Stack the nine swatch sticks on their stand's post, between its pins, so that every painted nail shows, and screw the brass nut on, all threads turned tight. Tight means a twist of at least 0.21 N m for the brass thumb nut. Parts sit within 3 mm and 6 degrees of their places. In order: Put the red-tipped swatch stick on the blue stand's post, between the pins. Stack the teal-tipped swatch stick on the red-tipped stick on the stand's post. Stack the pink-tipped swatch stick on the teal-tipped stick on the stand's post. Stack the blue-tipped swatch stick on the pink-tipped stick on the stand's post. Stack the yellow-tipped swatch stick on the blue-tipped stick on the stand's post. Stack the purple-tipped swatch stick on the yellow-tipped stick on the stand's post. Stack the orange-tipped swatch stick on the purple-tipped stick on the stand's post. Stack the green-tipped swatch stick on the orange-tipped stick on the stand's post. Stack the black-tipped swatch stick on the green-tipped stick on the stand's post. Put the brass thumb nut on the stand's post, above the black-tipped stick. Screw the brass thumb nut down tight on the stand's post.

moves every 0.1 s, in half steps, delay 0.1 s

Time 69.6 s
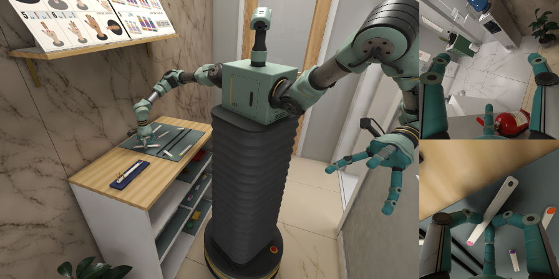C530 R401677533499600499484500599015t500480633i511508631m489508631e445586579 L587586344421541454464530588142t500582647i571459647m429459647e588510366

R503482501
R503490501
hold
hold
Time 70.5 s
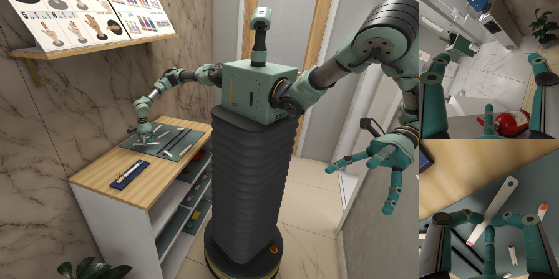C530 R401673531492600500480498598015t500480633i510508631m489508631e446584580 L587586344421541454464530588142t500582647i571459647m429459647e588510366

R491468393504452535500
R488466366504442530500
R483468347505436519500
R480472344505432509500
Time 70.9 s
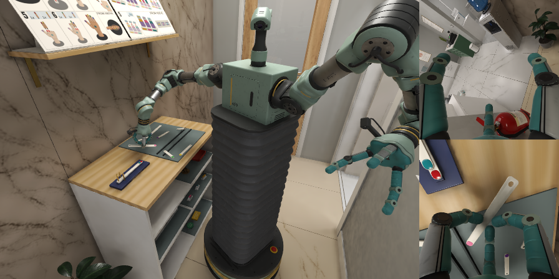C530 R399668513476597497456491589015t500480633i510508631m489508631e441589573 L588586344421541454464530588142t500582647i571459647m429459647e588510366

R477478342507432495500
R478484344510432486500
R479488352511436473500
R481490364515440465500
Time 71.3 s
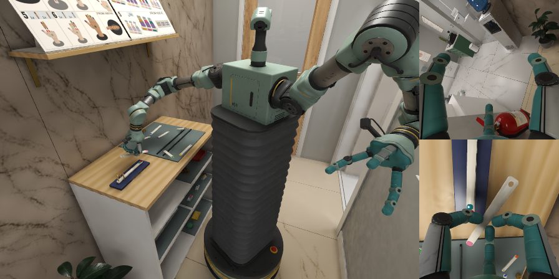C530 R395665486481598493424490564015t500480633i510508631m489508631e431594551 L587586344421541454464530588142t500582647i571459647m429459647e588510366

R486492395514452461500
R490492425512466464500
R495496462508482474500
R498500484505492485500
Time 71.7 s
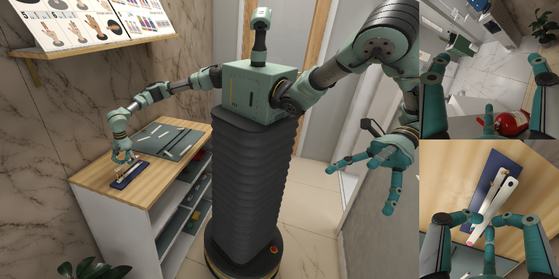C530 R392665467506600499409506540015t500480633i510508631m489508631e426593527 L587587343421541454464530588142t500582647i571459647m429459647e588510366

hold
R501502502
hold
R501500502
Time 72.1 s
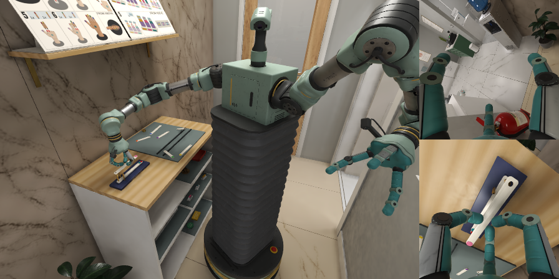C530 R392665467509600501409508540015t500480633i510508631m489508631e426593525 L588586344421541454464530588142t500582647i571459647m429459647e588510366

hold
hold
hold
hold
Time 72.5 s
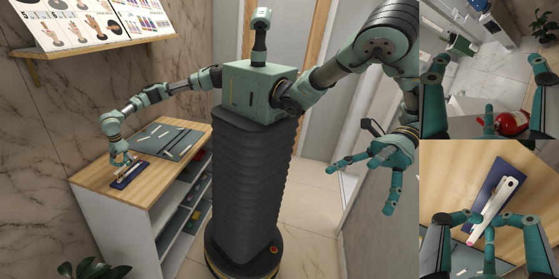C530 R392665467508600501408507540015t500480633i510508631m489508631e426593525 L588586344421541454464530588142t500582647i571459647m429459647e588510366

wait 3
R501498504
hold
hold
R503502503499498498500
R503504503
R501508504
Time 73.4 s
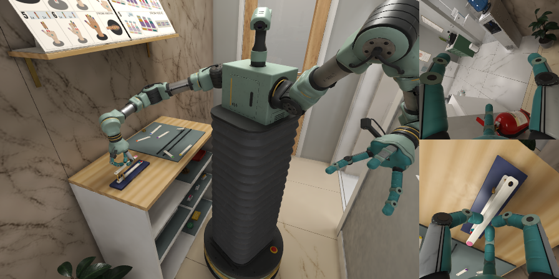C530 R393666467509600500408508539015t500480633i510508631m489508631e426593525 L588586344421541454464530588142t500582647i571459647m429459647e588510366

R501508502
R501508502
R503506501
R503504501
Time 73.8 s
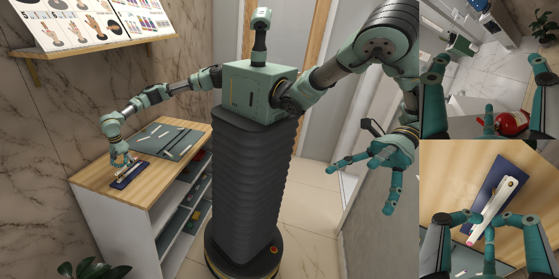C530 R392668467509600500408508539015t500480633i510508631m489508631e426594524 L588586344421541454464530588142t500582647i571459647m429459647e588510366

hold
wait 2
R501502504501500502500
R501508504
R501520504
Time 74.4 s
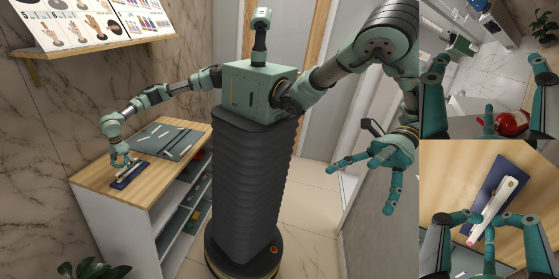C530 R392668467509600501408508539015t500480633i510508631m489508631e426595524 L588586344421541454464530588142t500582647i571459647m429459647e588510366

R503530501
R503536501
R501536502
R501528502
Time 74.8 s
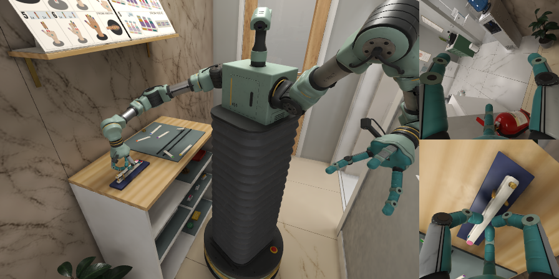C530 R393675467509600501408508539015t500480633i510508631m489508631e427598523 L588586344421541454464530588142t500582647i571459647m429459647e588510366

R501516502
hold
hold
hold
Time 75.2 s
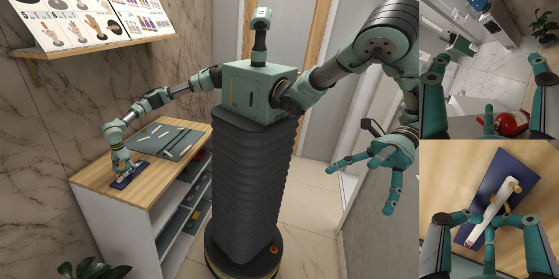C530 R392677467509600501408508539015t500480633i510508631m489508631e428599522 L588586344421541454464530588142t500582647i571459647m429459647e588510366

Ri500498499
Rt500502499i502499500m498500500
Rt500499499i507502501m494502501
Rt500497500i510504502m491504502
Rt500496501i510504502
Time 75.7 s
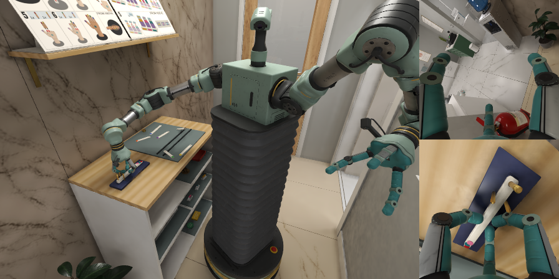C530 R392677467509600501408507539022t500479632i515509632m484509631e428599522 L588586344421541454464530588142t500582647i571459647m429459647e588510366

Rt500497501i506503501
Ri502501500
hold
hold
R501488504501502502500
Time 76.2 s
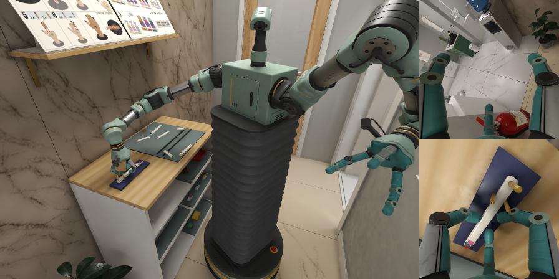C530 R392677467508600501408507539031t500476633i520512633m480512633e428599522 L588586344421541454464530588142t500582647i571459647m429459647e588510366

R503476509499506504500
R506458528497518510500
R509450554493536517500
R513452595492564524500
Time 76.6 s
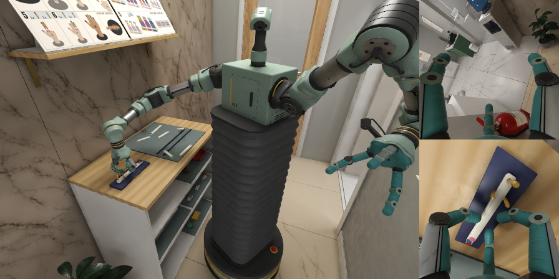C530 R393673469505600500410504544031t500476633i520512633m480512633e427596530 L587587343421541454464530588142t500582647i571459647m429459647e588510366

R516464628489588529500
R519476653486606531500
R520486663483614529500
R520492667482618528500
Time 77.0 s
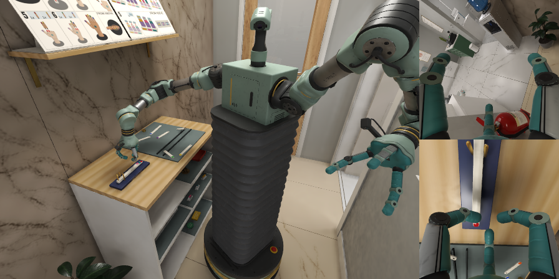C530 R395667494483599496451496587031t500476633i520512633m480512633e434594559 L588586344421541454464530588142t500582647i571459647m429459647e588510366

R520494667480620522500
R519498665481618518500
R519500665479618512500
R519502665479618507500
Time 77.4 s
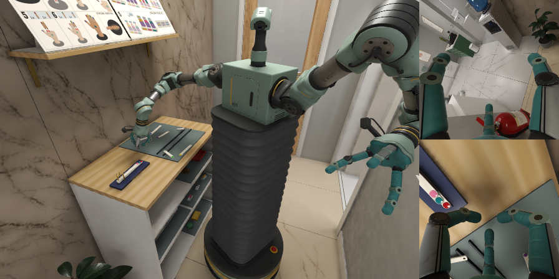C530 R397667520471596500511503599031t500476633i520512633m480512633e446585580 L587586344421541454464530588142t500582647i571459647m429459647e588510366

R518504668478618504500
R518508668477618500500
R516510669476618494500
R516512669474618488500
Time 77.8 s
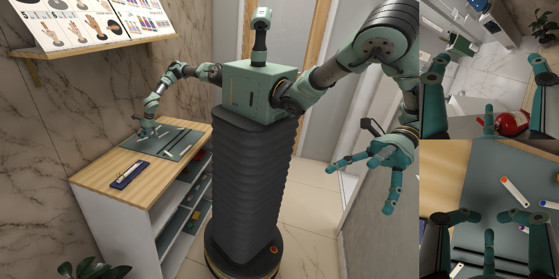C530 R400668548473596508572515568031t500476633i520512633m480512633e454571590 L587586344421541454464530588142t500582647i571459647m429459647e588510366

R515514667475618484500
R513516661474614482500
R511516649476606481500
R510516622481586481500
